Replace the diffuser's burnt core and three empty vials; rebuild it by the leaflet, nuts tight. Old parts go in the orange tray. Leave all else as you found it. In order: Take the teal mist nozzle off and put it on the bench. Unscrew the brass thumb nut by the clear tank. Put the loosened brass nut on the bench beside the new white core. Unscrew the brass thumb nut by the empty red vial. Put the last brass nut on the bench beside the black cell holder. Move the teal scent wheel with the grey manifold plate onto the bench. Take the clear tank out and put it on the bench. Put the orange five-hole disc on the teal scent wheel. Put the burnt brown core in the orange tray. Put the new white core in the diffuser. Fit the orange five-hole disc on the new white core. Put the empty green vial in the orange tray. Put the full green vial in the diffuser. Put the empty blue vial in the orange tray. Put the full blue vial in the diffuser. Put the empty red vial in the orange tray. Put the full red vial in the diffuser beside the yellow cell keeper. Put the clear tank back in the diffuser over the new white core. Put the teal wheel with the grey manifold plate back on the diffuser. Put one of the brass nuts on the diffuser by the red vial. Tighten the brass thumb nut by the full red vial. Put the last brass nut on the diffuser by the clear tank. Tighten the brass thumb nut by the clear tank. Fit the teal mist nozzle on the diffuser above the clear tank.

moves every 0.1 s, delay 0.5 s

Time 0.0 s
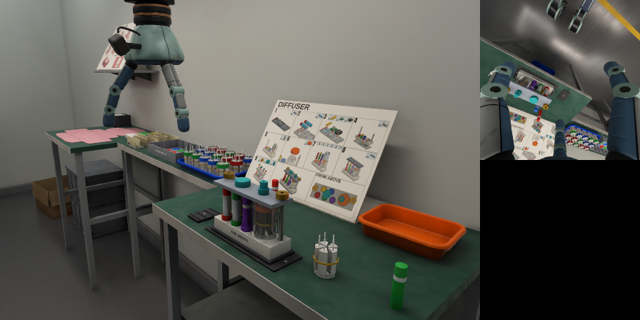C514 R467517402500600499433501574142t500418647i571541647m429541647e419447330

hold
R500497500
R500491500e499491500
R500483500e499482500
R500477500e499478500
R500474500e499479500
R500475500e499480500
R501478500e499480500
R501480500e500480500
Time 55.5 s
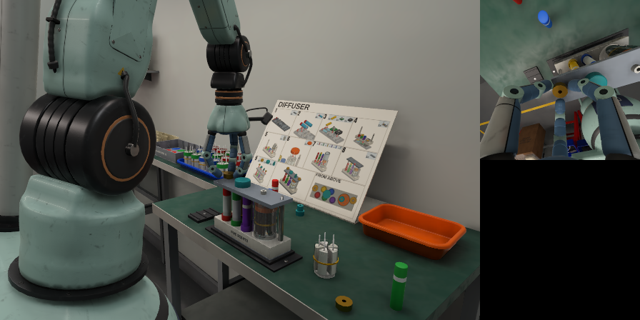C514 R495552440500600500481500402031t500476646i520512647m480512646e473429382

R500500500500473500500t500505500i496497500m503498500
R500500500500455500500t500505500i496498500m503498500
R500500500500446500500t500499500i499500500m503498500
R500500499500444499500t500502499i497498499m502499499
R500500499501444499500t500506497i492495496m507497497
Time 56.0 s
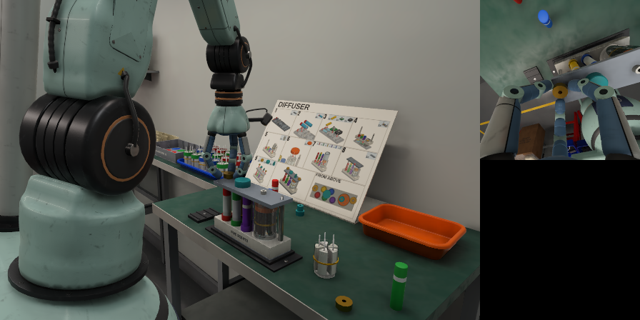C514 R495552440500600500484500401028t500479646i519511647m481511646e473429382

R500500500500444500500t500511495i488492493m511495494
R500499500500445500500t500512494i487490492m513494493
R500499500500444500500t500511495m512494494
R500499500500444500500
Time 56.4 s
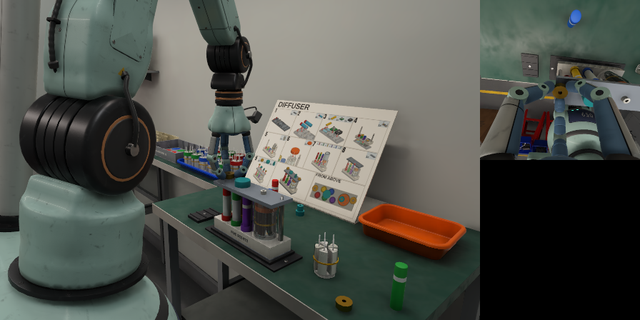C514 R495552440500600500549500413023t500481647i517510647m483510647e473429382

R500499500500445500500
R500499500500445500500
R500499500500444500500
R500499500500444500500
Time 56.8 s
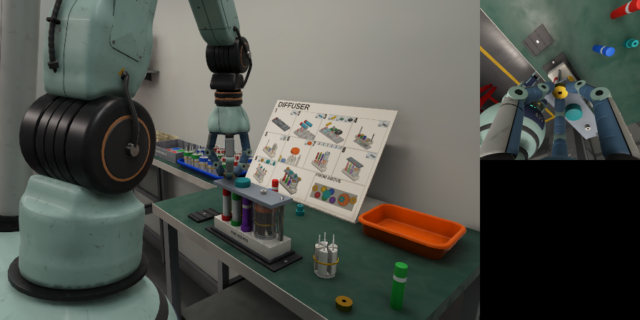C514 R495552440500600500598500479020t500482646i515510646m484509646e473429382

R500499500500444500500
R500499500501445499500
R500499500501444499500
R500499500500444500500
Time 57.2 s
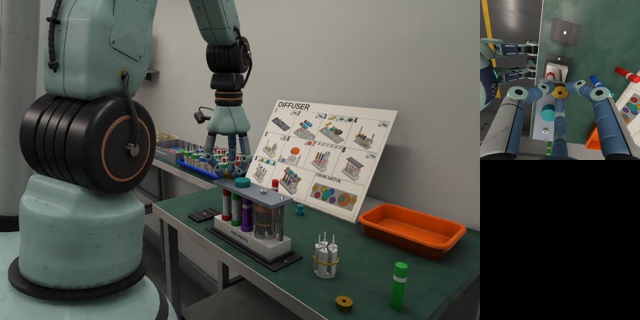C514 R495552440500600500582500558020t500482646i515509646m484509646e473429382

R500499500500444500500
R500499500500444499500
R500499500500444499500
R500499500500445500500
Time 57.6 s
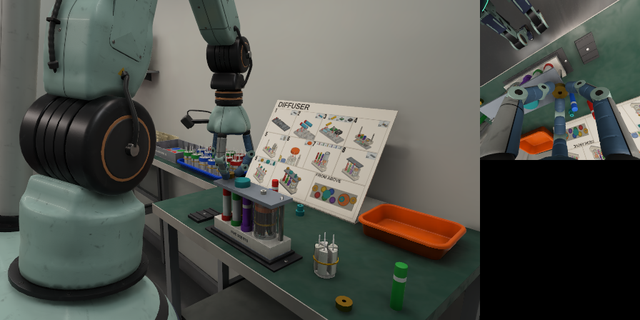C514 R495552440500600500511500599020t500482646i515509646m484509646e473429382

R500499500500444500500
R500499500500444499500
R500499500500444499500
R500499500500444500500i488490493
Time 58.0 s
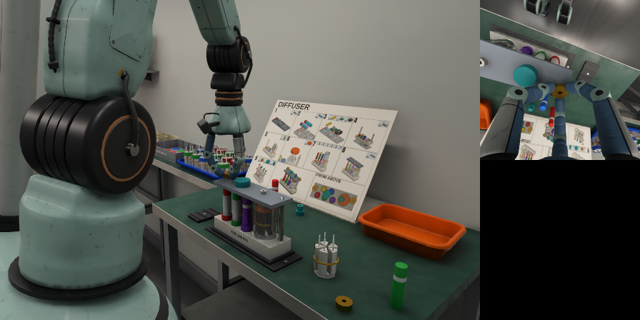C514 R495552440500600500433500575020t500482646i515509646m484509646e473429382

R500499500500445500500
R500499500500445500500
R500499500501448500500
R500499500501467500500
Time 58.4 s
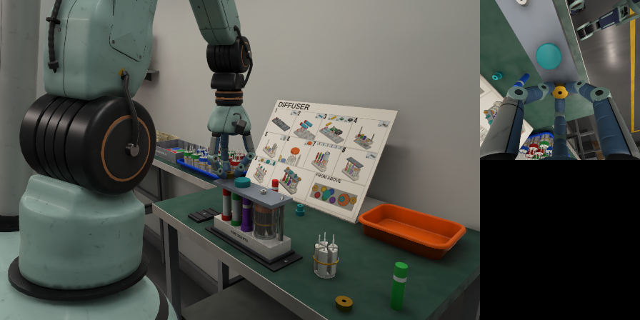C514 R495552440500600500400500500020t500482646i515509646m484509646e473429382

R500499500500488499500
hold
R500500500500500500500
hold
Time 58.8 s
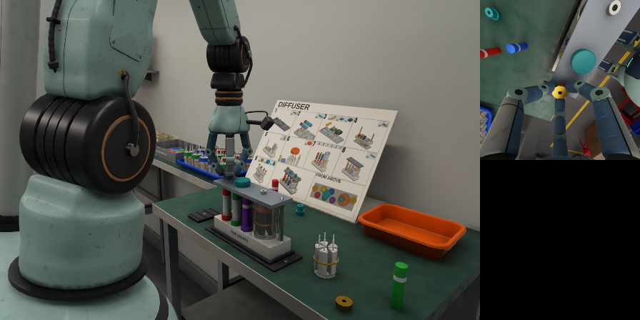C514 R495552440500600499432499427020t500482646i516509646m484509646e473429382

R500499500
hold
Rt500509496i490491494m510495495
hold
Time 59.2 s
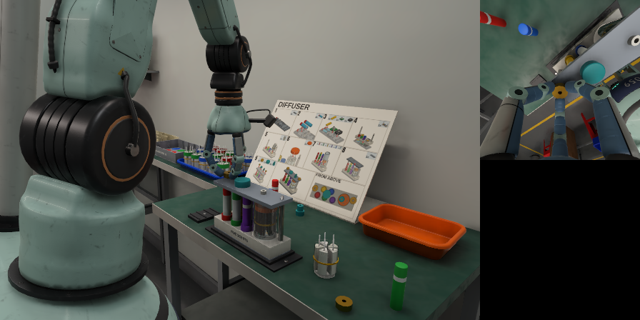C514 R495552440500600500448500415020t500482646i516509646m484509646e473429382

R500498500
Rm509494495
hold
hold
R500499500500503500500t500505498i495495497m505497498
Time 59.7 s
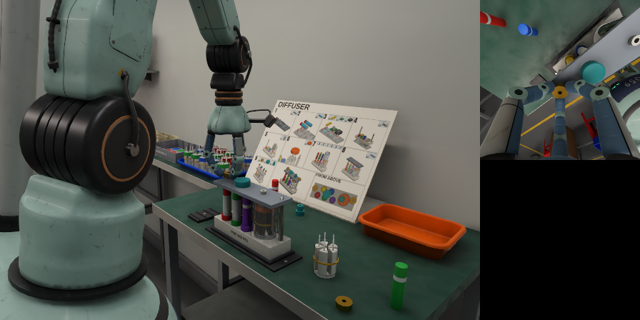C514 R495552440500600500448500415020t500482646i516509646m484509646e473429382

R500499500500509500500t500501500i499500500m500501500
R500499500500527500500t500498500i502501500m498501500
R500500499500545500500t500496500i503502500m496502500
R500500499500554501500i503502500
R500500500500555501500i502502500
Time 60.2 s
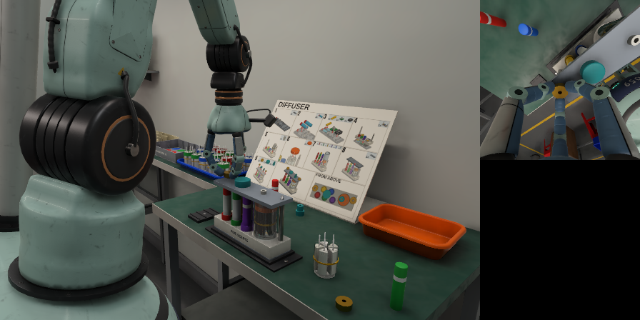C514 R495552440500600500447500415020t500482646i516509646m484509646e473429382

R500500500500555500500t500498500i502502500m499500500
R499500500500555500500
R499500500500556501500m499500501
R500500500500556501500t500499500
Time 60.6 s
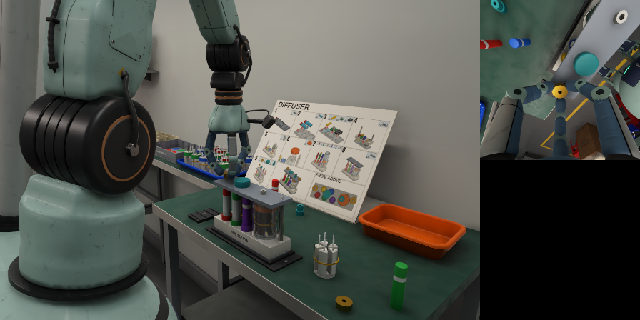C514 R495552440500600500414500450027t500479646i519510647m482511646e473429381

R500500500499556501500
R500500500499555500500
R500500500500555500500
R500500500500556500500
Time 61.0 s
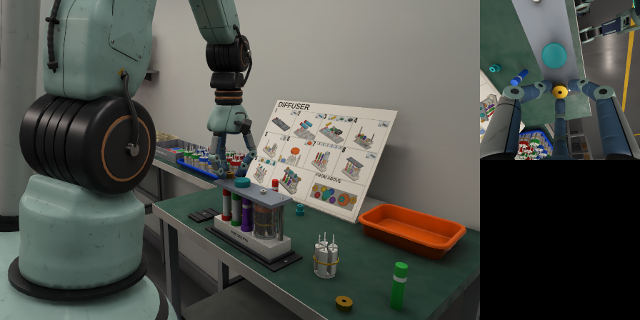C514 R495552440500600500405500530031t500476647i521512647m480512646e472429381

R500500500500555501500
R500500500500555501500
R500500500500556500500
R500500500500555500500
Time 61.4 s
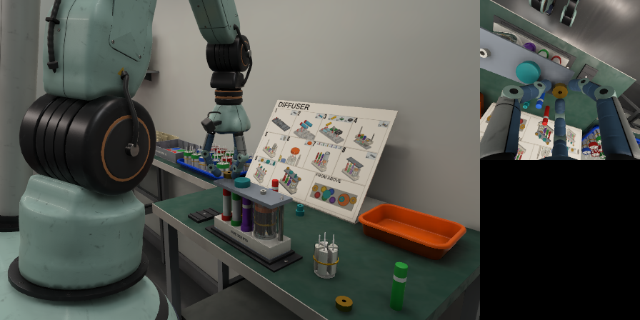C514 R495552440500600500458500591032t500476647i521512647m479512647e472429381

R500500500500555500500
R500500500500555500500
R500500500500555501500
R500500500500555501500
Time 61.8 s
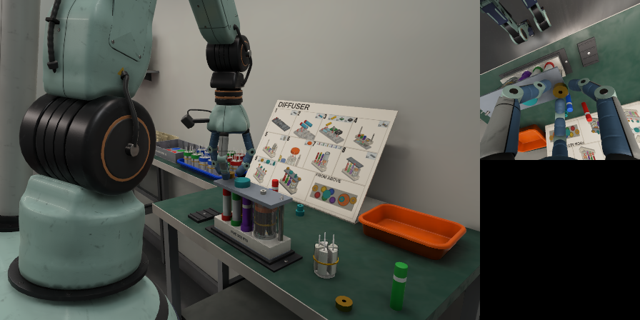C514 R495552440500600500540500592032t500476647i521512647m479512647e473429381

R500500500500556500500
R500500500500555500500
R500500500500556500500
R500500500500556500500
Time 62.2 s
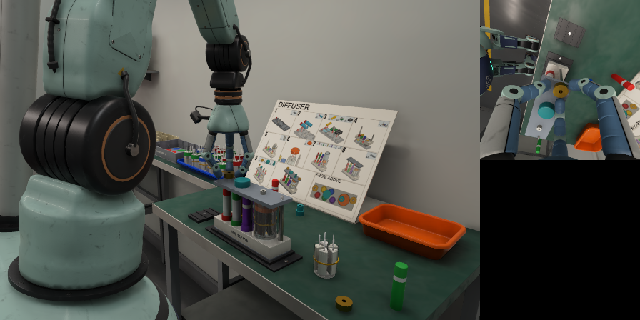C514 R495552440500600500594500533032t500476647i521512647m479512647e473429381

R500500500500555500500
R500500500500554500500
R500500500500555500500
R500500500500552501500
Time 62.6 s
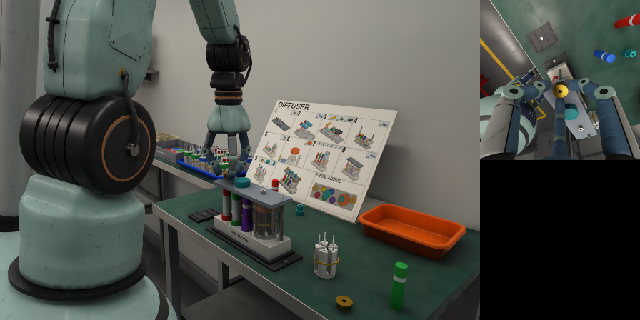C514 R495552440500600500588500452032t500476647i521512647m479512647e473429381

R500500500500532501500
R500500500500512500500
hold
hold
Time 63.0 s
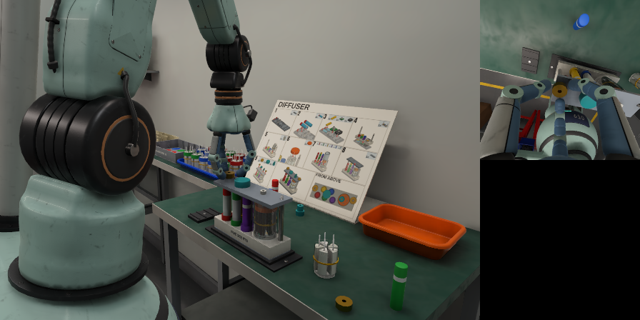C514 R495552440500600500524500403032t500476647i521512647m479512647e473429381

hold
hold
hold
R500501500
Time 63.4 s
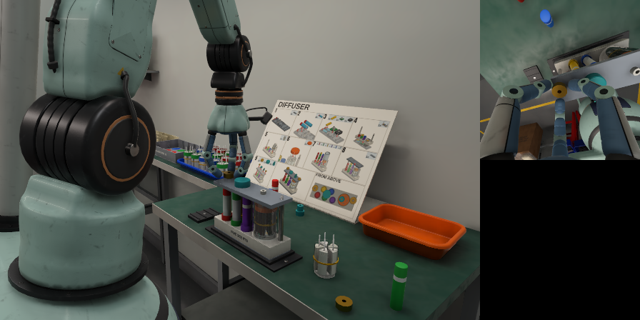C514 R495552440500600500484500401032t500476647i521512647m479512647e473429381

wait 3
R500500500500497500500t500505500i495498500m505497500
R500501501500491500500
R500501501500473500500t500505500i495498500m505497500
R500500500500454500500t500505500i495497500m505497500
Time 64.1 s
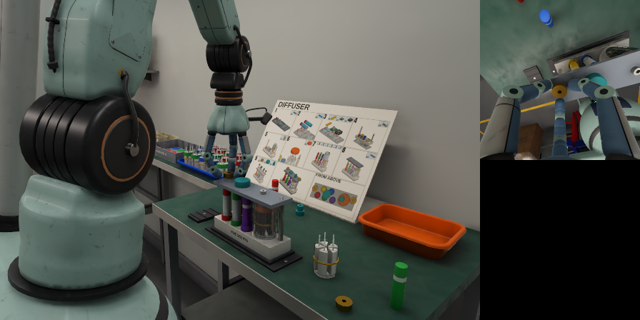C514 R495552440500600500484500401032t500476647i521512647m479512647e473429382

R501500500500446499500t500501500i499499500m502499500
R501500500500445499500t500504498i495495497m507497497
R500500500500444500500t500508496i490492494m513495493
R500500500500445500500t500512494i487490492m516493491
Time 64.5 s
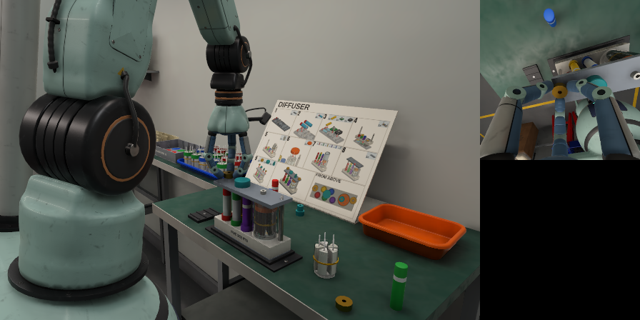C514 R495552440500600500504500400024t500480647i517511647m483509647e473429382

R500500500500445500500t500511495
R500499500500444500500
R500499500500444500500m514494493
R500499500500445500500
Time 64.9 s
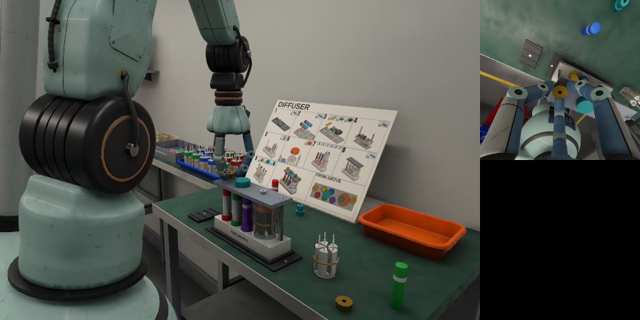C514 R495552440500600500576500435021t500481647i516510647m484508647e473429382

R500499500500445500500
R500499500501445500500
R500499500501445500500
R500499500500444499500
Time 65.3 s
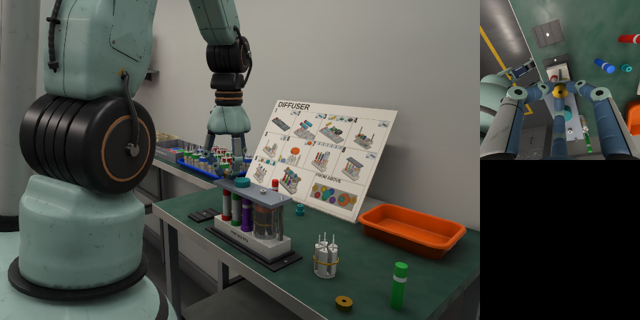C514 R495552440500600500599500513020t500481646i516510647m484508646e473429382

R500499500500444499500
R500499500500445500500
R500499500500445500500i487490492m514495493
R500500500500445499500
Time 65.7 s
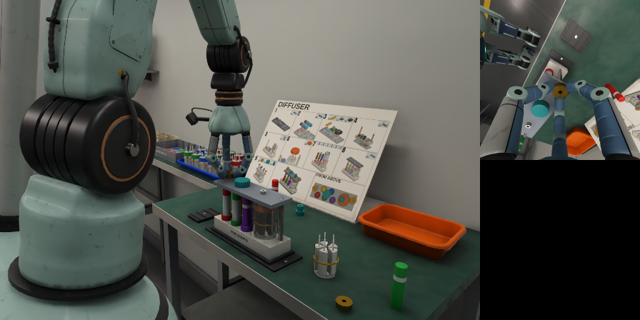C514 R495552440500600500558500582020t500481646i516510647m485508646e473429382

R500500500500444499500
R500499500500445500500
R500499500500444500500
R500499500500444499500
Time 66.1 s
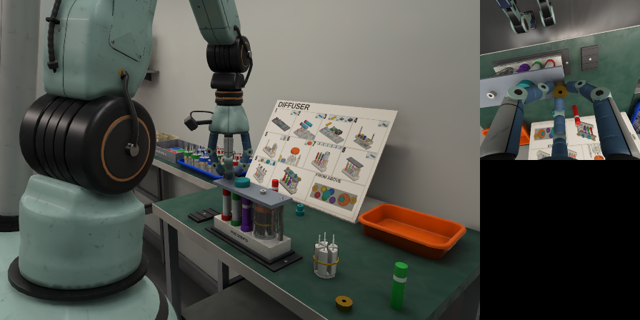C514 R495552440500600500478500598020t500482646i516510647m485508646e473429382

R500499500500445499500
R500499499500445500500
R500499499500445500500
R500500500500444499500
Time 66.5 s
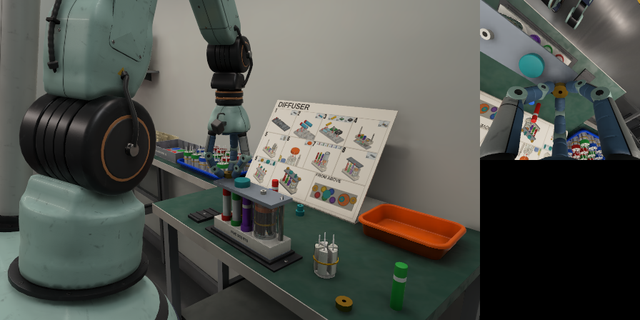C514 R495552440500600500413500549020t500482646i516510646m485509646e473429382

R500500500501445499500
R500499500500448500500
R501499499500467500500
R500500500500488500500
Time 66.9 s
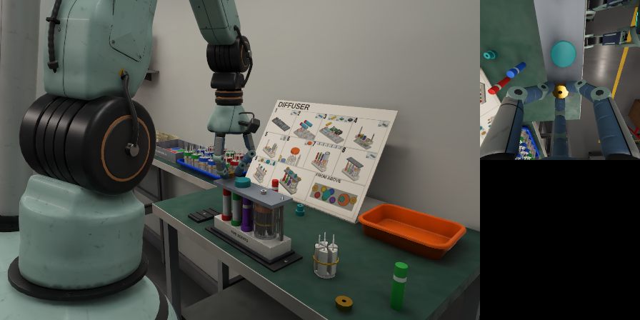C514 R495552440500600500405500468020t500482646i516509646m485509646e473429382

R500499500
hold
Rt500508497i490493495m510495495
R500500500500503500500t500503499i496498499m504498499
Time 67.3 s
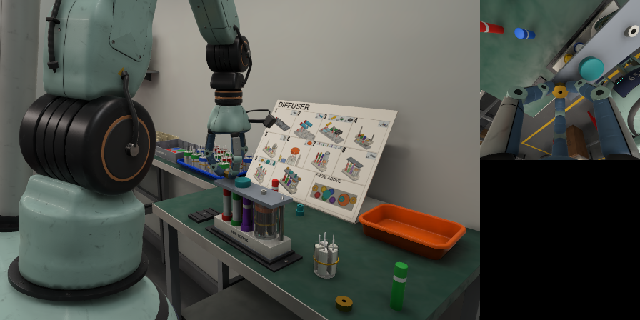C514 R495552440500600500447500415020t500482646i516509646m485509646e473429382

R500500500500509500500t500499500i501501500m499500500
R500499500500527500500t500497500i503502500m497501500
R500499500500546500500t500495500i504502500m496502500
R500500500500554500500i503502500
R500500500500555501500t500498500m497502500
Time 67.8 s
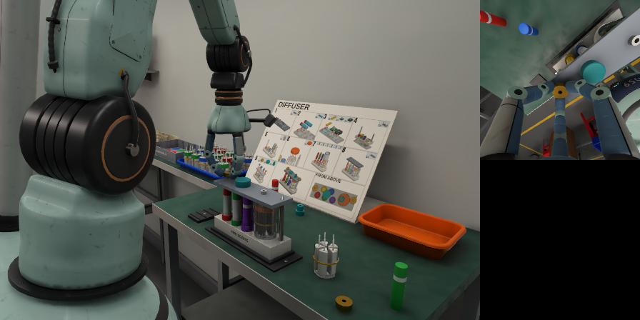C514 R495552440500600500448500415021t500481646i517509646m485509647e473429382

R500500500500555501500
R500500500500555500500
R500500500500555500500
R500500500500556501500
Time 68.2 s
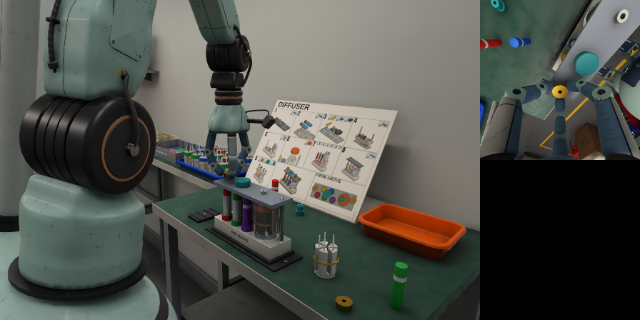C514 R495552440500600500414500450028t500477647i520511647m482511647e473429382

R500500500500555501500t500499500
R500501500499555500500
R500500500499556500500
R500500500500555501500
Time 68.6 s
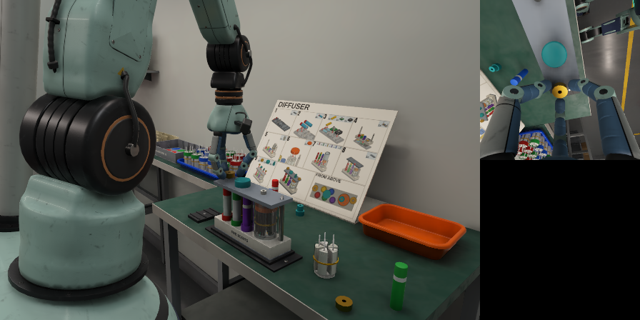C514 R495552440500600500405500530032t500476647i521512647m479512647e473429381

R500500500501555501500
R500500500500556500500
R500500500499556500500
R500500500500555500500
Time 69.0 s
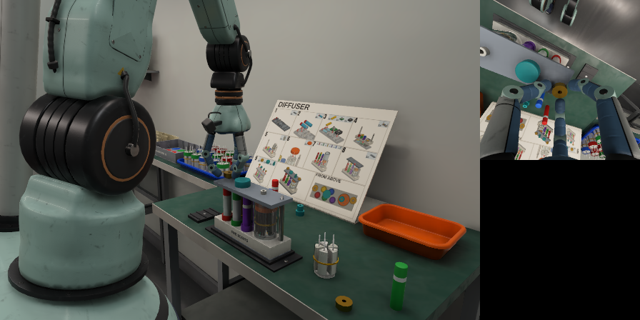C514 R495552440500600500458501591032t500475647i521512647m479512647e473429382

R500500500500556500500
R500500500500555501500
R500500500500555501500
R500500500500555500500
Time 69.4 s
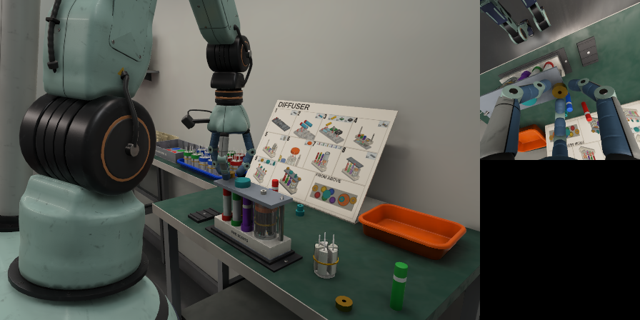C514 R495552440500600500539500592032t500475647i521512647m479512647e473429382

R500500500500556500500
R500500500500556500500
R500500500500555500500
R500500500500555500500
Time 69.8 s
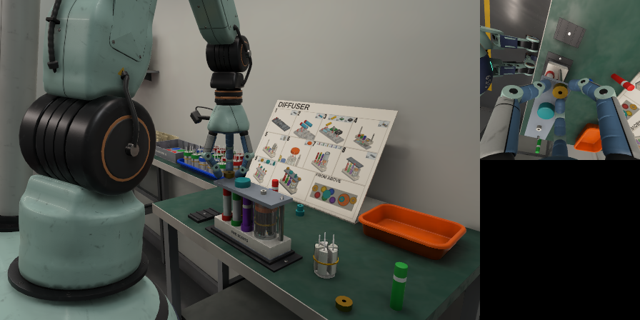C514 R495552440500600500594500533032t500475647i521512647m479512647e473429382

R500500500500556500500
R500500500500555500500
R500500500500555500500
R500500500500552500500
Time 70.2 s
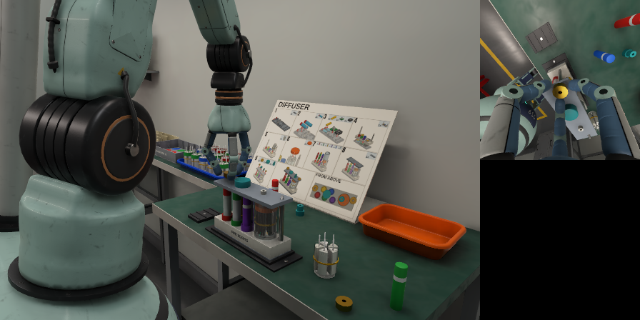C514 R495552440500600500588500452032t500475647i521512647m479512647e473429382

R500500500500532500500
R500500500500511500500
hold
hold
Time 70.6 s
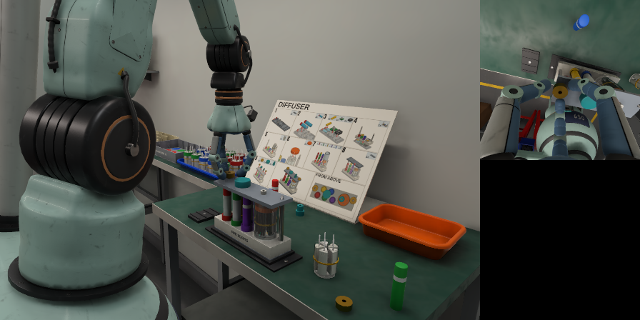C514 R495552440500600500523500403032t500475647i521512647m479512647e473429382

R500500499500497500500t500505500i495497500m505497500
R500501499500491500500
R500501500500473500500t500505500m505497500
R500500500500455500500t500505500i495497500m505497500
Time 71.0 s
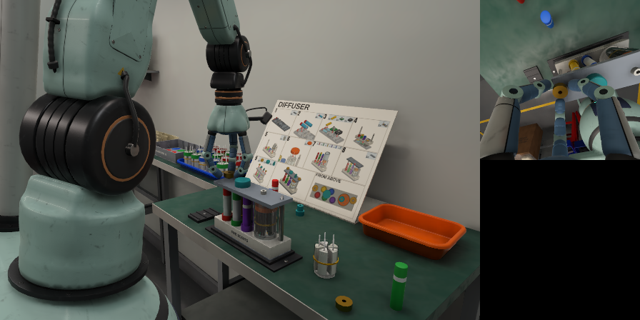C514 R495552440500600500484500401032t500475647i521512647m479512647e473429382

R500499500500446500500t500502499i497498498m503498498
R500500500500444500500t500505497i492495495m509496495
R500500500500445500500t500509495i487492492m514494492
R500499500500445500500t500510495i486491492m515493492
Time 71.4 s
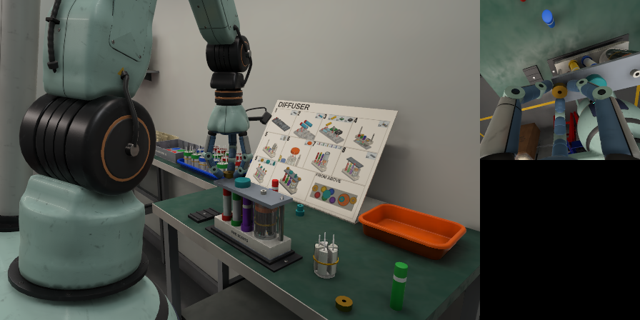C514 R495552440500600500495500400024t500479647i517510647m483510647e473429382

R500499500501444500500i487491493
R500499500501444500500m514494493
R500499500500444499500
R500499500500444499500
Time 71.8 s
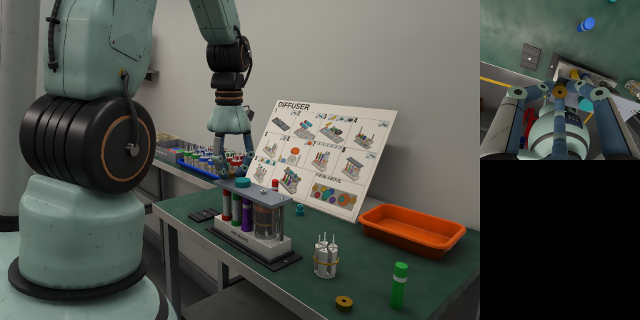C514 R495552440500600500568500427021t500481646i516510646m484508646e473429382

R500499500500444500500
R500499500500444500500
R500499500500445500500
R500499500500445500500
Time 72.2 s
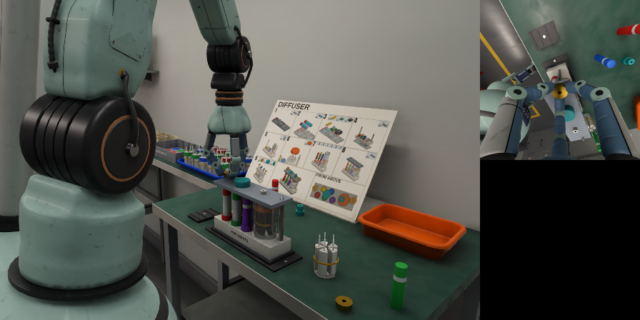C514 R495552440500600500600500502020t500481646i515509646m485508646e473429382

R500499500500444500500
R500499500500444499500i488490493
R500500500500444499500
R500500500500444500500
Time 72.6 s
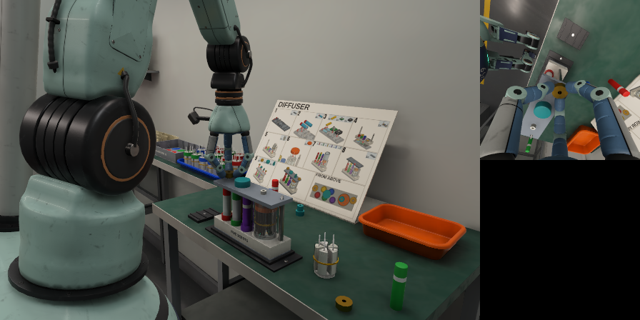C514 R495552440500600500566500575020t500481646i515509646m485508646e473429382

R500499499500445500500
R500499499500445500500
R500499500500444500500
R500500500500445499500
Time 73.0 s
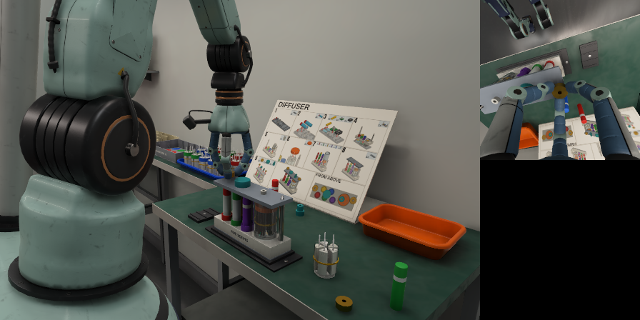C514 R495552440500600500487500599020t500481646i516509646m485508646e473429382

R500500500501445499500
R500499499500445500500
R501499499500444500500
R501499500500445500500
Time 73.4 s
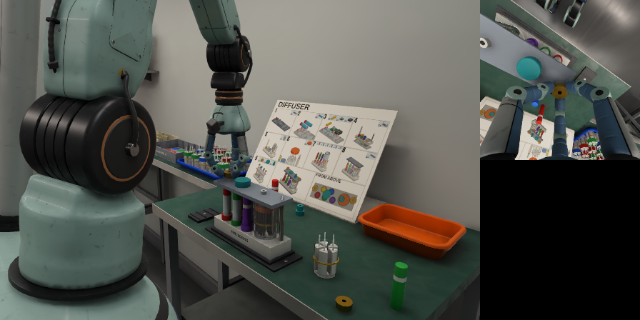C514 R495552440500600500418500557020t500481646i516509646m485509646e473429382

R500499500500445499500m514495493
R500500500501448499500
R500500500501468500500
R500499500500489500500
